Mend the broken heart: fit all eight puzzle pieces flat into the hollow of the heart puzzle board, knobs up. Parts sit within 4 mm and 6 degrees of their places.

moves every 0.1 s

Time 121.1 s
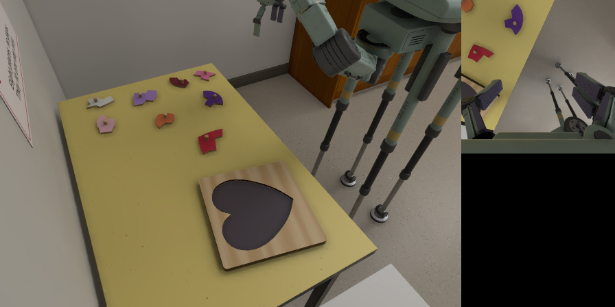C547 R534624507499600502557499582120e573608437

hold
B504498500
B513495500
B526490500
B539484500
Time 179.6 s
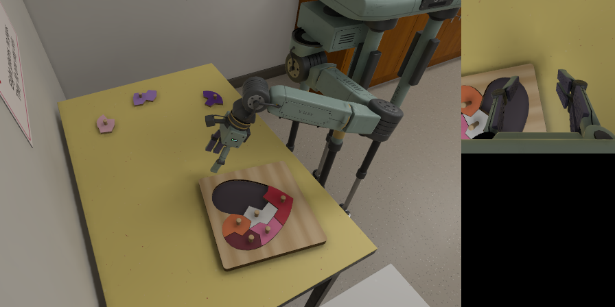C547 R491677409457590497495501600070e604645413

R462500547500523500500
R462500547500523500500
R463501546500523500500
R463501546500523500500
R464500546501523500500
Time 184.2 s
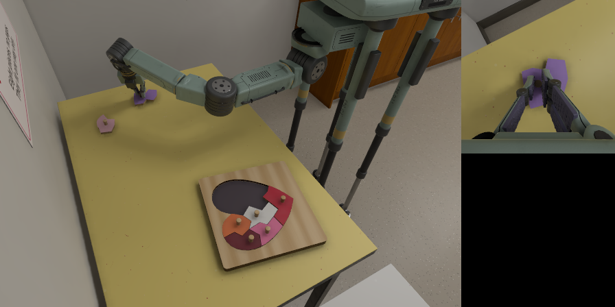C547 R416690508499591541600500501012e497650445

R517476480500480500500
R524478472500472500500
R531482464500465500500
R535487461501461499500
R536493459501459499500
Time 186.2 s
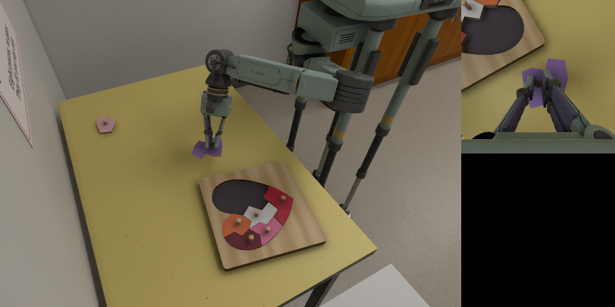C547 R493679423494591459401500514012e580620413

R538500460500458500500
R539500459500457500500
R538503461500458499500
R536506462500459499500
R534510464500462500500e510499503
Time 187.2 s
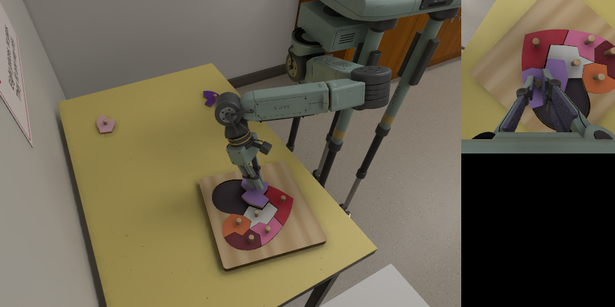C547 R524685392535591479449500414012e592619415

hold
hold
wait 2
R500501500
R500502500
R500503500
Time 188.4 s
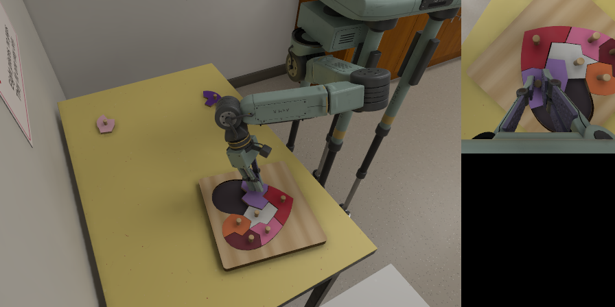C547 R524688392535591479449500414012e591620415

R500502500
R501501500
R501501501
hold
R500501500
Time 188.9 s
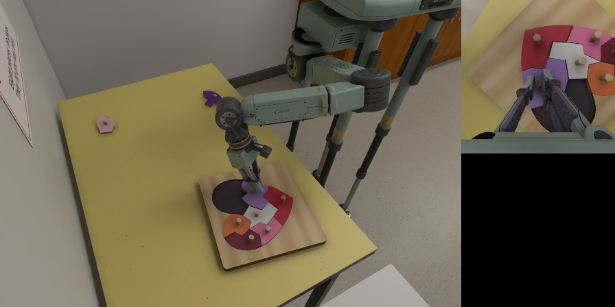C547 R524689392535591479449500414012e592620415

hold
R500500500500501500500
hold
hold
R500500500500500500511
hold
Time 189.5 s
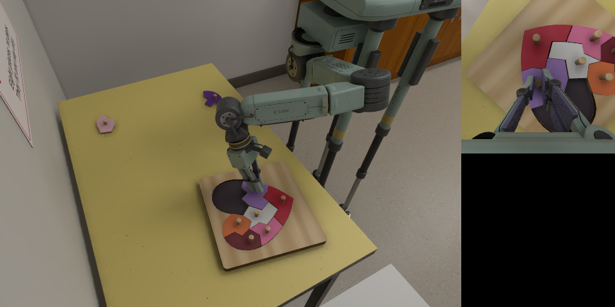C547 R524689392535591479449500414013e592620415

hold
hold
R500498500
R500489500
R499480500
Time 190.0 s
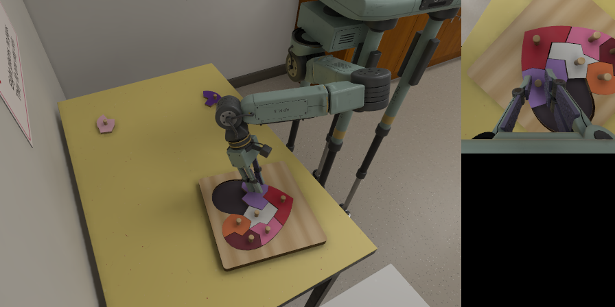C547 R524687392535591479448500414024e592619415

R494479503500503500500
R488481507500507500540e494499499
R476484515500513500540e486502496
R465488521500519500540
R455493526499524499540
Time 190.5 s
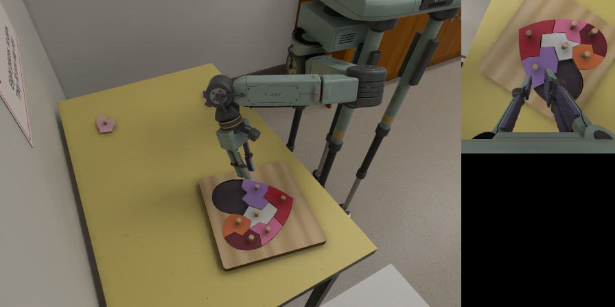C547 R514677398530591472433500426024e586617415

R450498529499526499540
R447500531500528500540
R447501531500528500535
R447500531500528500500
R447500532500528500500
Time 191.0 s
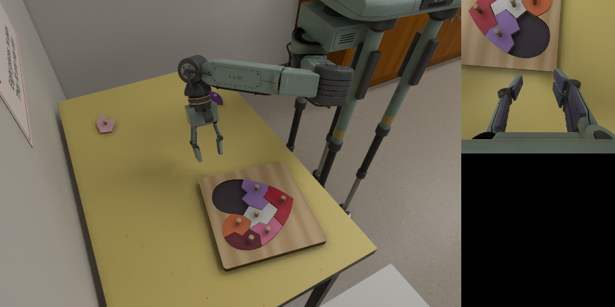C547 R485677414514590460405501469062e564616414

R448500531500528501500
R447500531500529501500
R447500531500528501500
R447500531500528501500
R447501532500528501500
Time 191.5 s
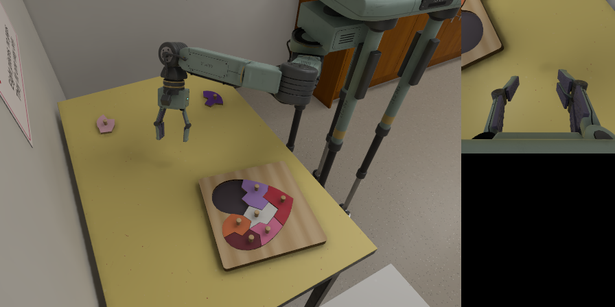C547 R456677432491590458402501522070e543618418

R447501532500528501500
R447500531500528501500
R447500531500529501500
R447500531500528501500
R448500531500528501500
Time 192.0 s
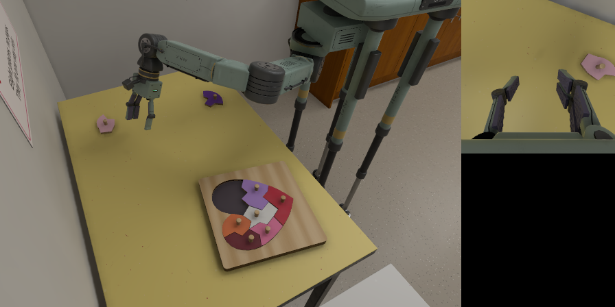C547 R427677450471590469428501569070e524623425

R448500531500528501500
R448501530500528502500
R452503528500525502500
R460505523500521501500
R473507516500515501500
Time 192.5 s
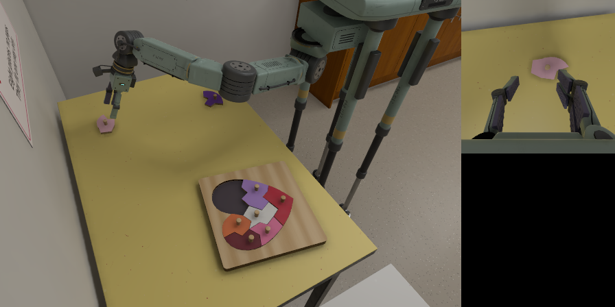C547 R401678466459590486469501595070e507630436

R483509509501510501500
R492507502
R498506499500501501500
hold
R500501499
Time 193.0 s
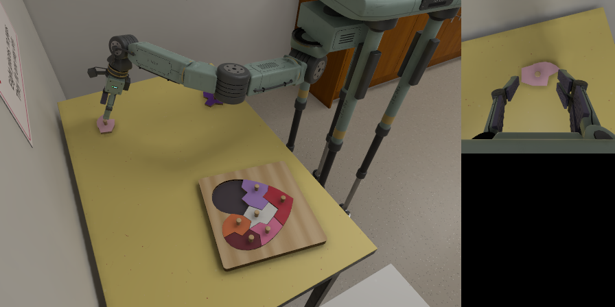C547 R396681468457590490478500597070e505633438

hold
R500500500
R499501500500500500460
R496506499500500500460
R492513498500500500460
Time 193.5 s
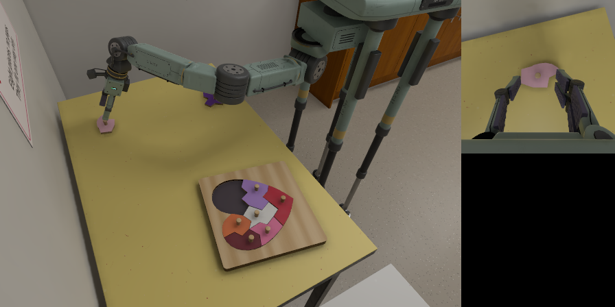C547 R395683468457590490477500597060e504634439

R490519498500500500462
R490521497
R493517498
R497511499
R499506500
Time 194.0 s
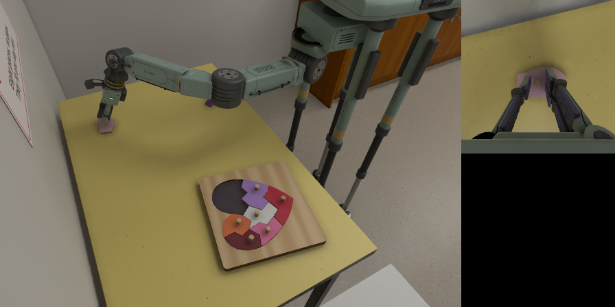C547 R391692467458590490477500597026e501639440

hold
hold
hold
R500499500500500500474
hold
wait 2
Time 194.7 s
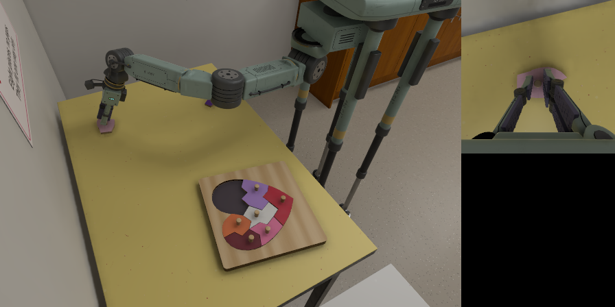C547 R391692467457590490477500597015e501639440

hold
hold
hold
hold
R503495498
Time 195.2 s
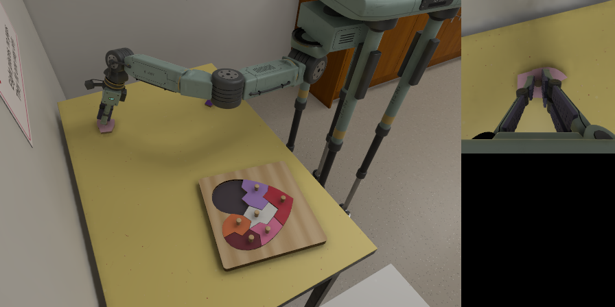C547 R391692467457590490477500597013e501639440

R508484494500498500500
R517477487500496500500
R527478479500495500500
R536482472501493500500
R543485466501491499500e538492469
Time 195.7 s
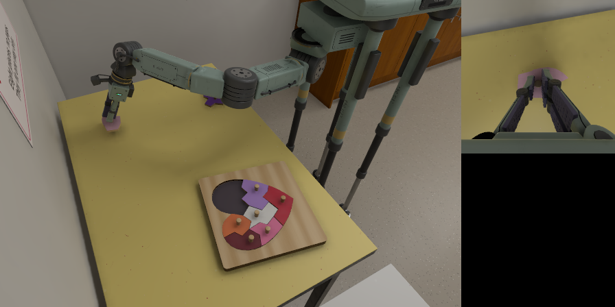C547 R403682458458590486469500595013e512632431

R546489463500490499500
R547496463500490499500
R547500464500490499500
R548501462500490499500
R548500462501490499500
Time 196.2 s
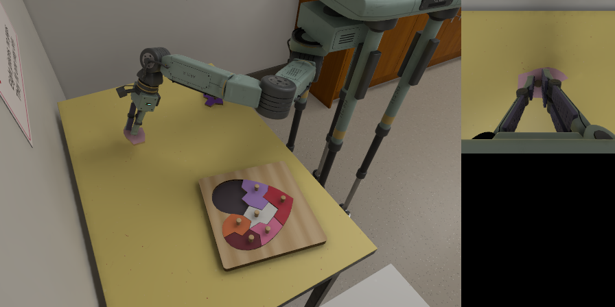C547 R429679438461589479452500588013e536629417

R547500463501490499500
R547501463500490499500
R548501462500490499500
R548500462500490500500
R546500464500490500500
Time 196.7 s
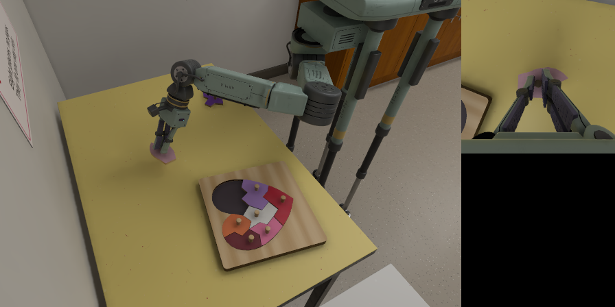C547 R455679418465590472437500577013e563628410

R546501464500490499500
R547501463500490499500
R548500462500490499500
R547500463500490499500
R547502464500490500500
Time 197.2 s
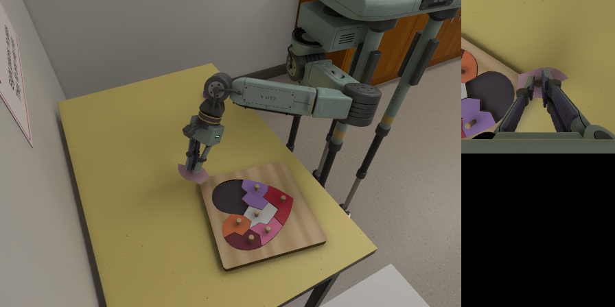C547 R481679398472590466423500564013e588629411

R547505464500491500500
R544508466500491499500
R539511469500492499500
R530512476500493500500
R520510484500495500500
